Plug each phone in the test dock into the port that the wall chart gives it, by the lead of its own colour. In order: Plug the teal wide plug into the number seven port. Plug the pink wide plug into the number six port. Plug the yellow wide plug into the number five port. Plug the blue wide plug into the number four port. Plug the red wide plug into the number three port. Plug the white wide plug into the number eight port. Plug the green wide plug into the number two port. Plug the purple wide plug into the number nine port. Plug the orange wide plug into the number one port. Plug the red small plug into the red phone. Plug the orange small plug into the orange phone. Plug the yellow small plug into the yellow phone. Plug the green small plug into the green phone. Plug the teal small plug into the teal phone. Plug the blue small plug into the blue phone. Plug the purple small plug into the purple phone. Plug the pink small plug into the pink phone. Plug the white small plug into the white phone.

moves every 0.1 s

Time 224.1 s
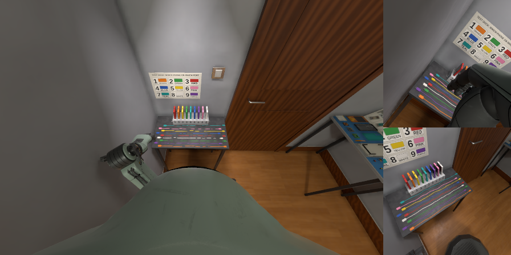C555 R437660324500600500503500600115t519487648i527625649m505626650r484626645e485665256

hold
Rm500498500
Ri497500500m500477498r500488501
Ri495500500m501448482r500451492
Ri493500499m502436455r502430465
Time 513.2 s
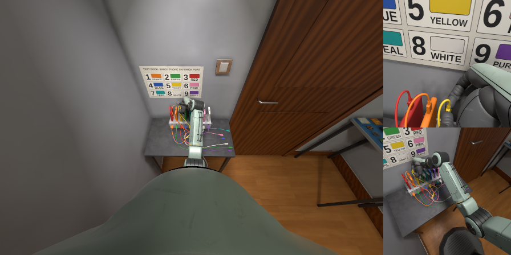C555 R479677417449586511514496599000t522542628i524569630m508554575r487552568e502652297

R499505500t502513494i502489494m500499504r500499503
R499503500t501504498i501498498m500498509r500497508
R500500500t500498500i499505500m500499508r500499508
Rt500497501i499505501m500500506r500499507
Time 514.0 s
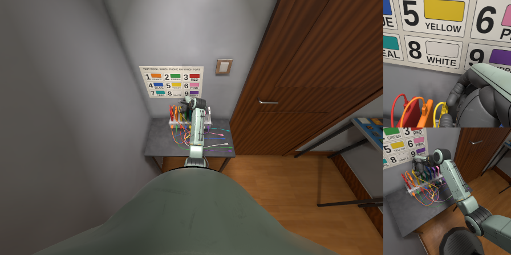C555 R482674416449586510514497599006t522538629i524574630m508552588r487549580e503652297

R514487499t500501500
R509491500
hold
hold
Ri500501500
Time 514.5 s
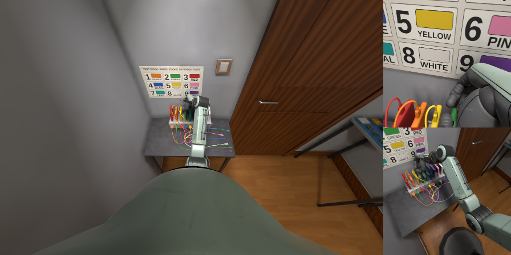C555 R485671416449586510515497599004t522539629i524573630m508552589r487549580e505651298

R501499499
R509492495
R518484488
R524480476
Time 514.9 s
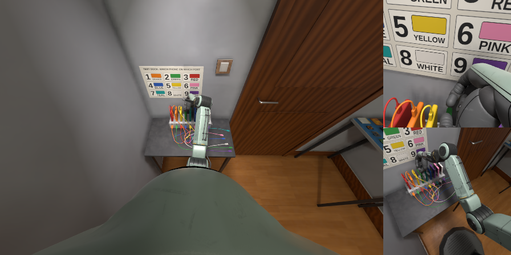C555 R489667413449586510515497599005t522539629i524574631m508552589r487549580e507652297

R526482466t500499500
R530490462500499497500
R534498463499499494500
R537508467499498491500
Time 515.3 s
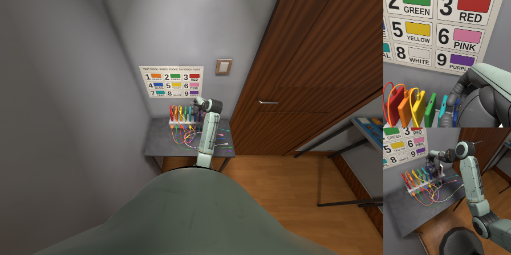C555 R503662398453588511515496599005t522538629i524574631m508552589r487549580e510656288

R539516472499498489500
R540520475498498488500
R540521476498498486500
R540521476499498486500
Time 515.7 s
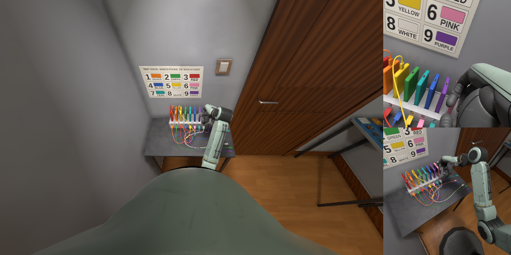C555 R521670386470595509511494599006t522538629i524574631m508552589r487549580e512660279

R540521476499499486500
R540521476499499486500
R539521476499499486500
R540521476499499486500
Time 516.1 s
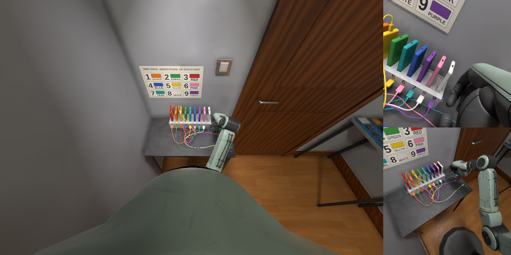C555 R539680375490599508508493599006t522538629i524574631m508552589r487549580e512662271

R540520476499498486500
R539521476499498486500
R539521477500499486500
R539522476499499486500
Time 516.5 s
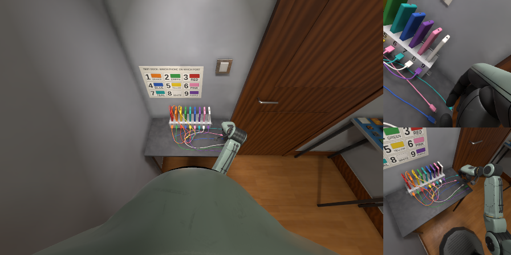C555 R558689364510599507504493600006t522538629i524574631m508552589r487549580e511664263

R537523477499499487500
R529526483500500490500
R519529489500500493500
R509530495
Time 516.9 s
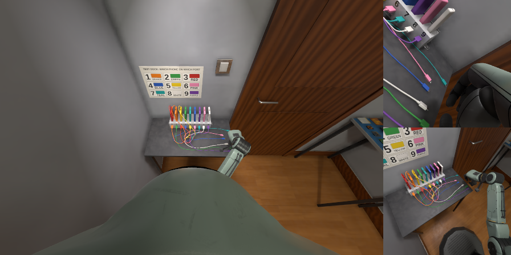C555 R572700356525597506502493600006t522538629i524574631m508552589r487549580e509665257

R502529498
R499518500
R499506500500500499500
hold
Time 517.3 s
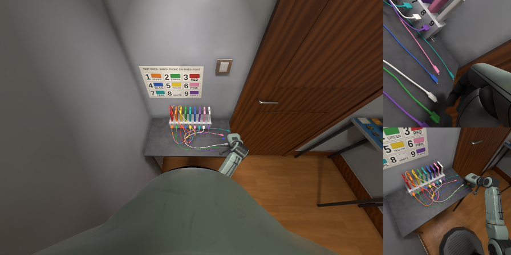C555 R572709355526596506502493600006t522538629i524574631m508552589r487549580e508666255

hold
R501508501497500500500
R501516501495501500500
R501516501496501500500
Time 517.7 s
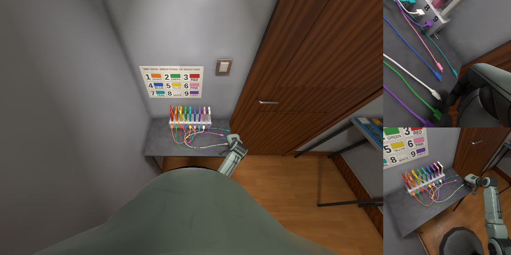C555 R573712355526596502503497600006t522538629i524574631m508552589r487549580e509665257

R500513501497500500500
R499511500
R500509500
R500506500
